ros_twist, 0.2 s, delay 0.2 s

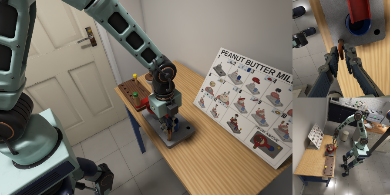R 430 -152 104, 0 0 -100, 99 -12 0, 15. Base. Camera 190 -466 640, 36 65 -67, 79 -59 -16

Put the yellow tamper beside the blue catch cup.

twist: {linear: {x: 0.005, y: -0.001, z: 0.083}, angular: {x: 0.00, y: 0.00, z: -0.02}}
gripper: {position: 0.015}
cmd_vel: {linear: {x: 0.000, y: 0.000}, angular: {z: 0.00}}
